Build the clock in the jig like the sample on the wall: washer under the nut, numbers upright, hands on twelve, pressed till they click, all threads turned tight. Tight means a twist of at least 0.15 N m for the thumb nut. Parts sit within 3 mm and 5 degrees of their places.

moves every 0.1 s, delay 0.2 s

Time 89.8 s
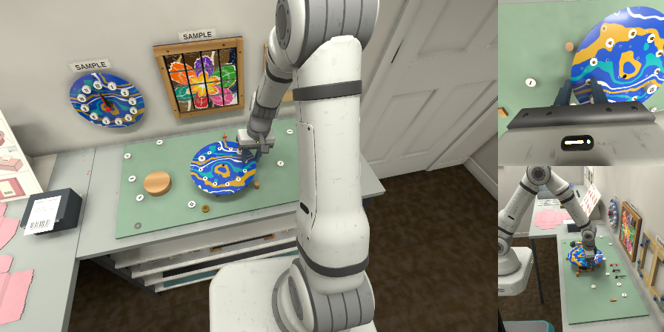C554 R502670375484599496404483477036e524535325 E493553

R508499499
R516500498
R521500497499501501500
R520501496
R512504497
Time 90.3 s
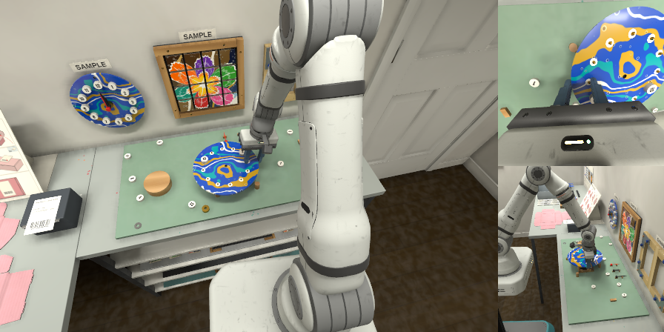C554 R506670375483599496404483477036e526535325 E493553

R504508499
R500511500
R500510500
R500505500
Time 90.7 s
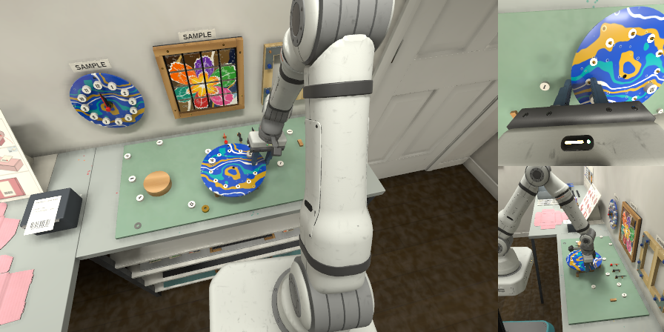C554 R510672374483599496404483477036e528536327 E493553

R500501500
hold
hold
R500502500
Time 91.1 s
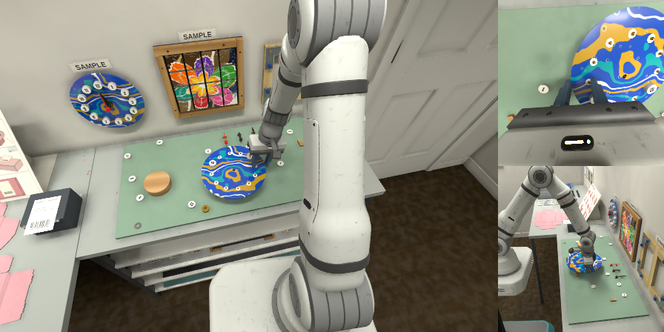C554 R510674374483598496404483477036e528537328 E493553

R500504499
R500506499
R500507499
R500508500
R500508500
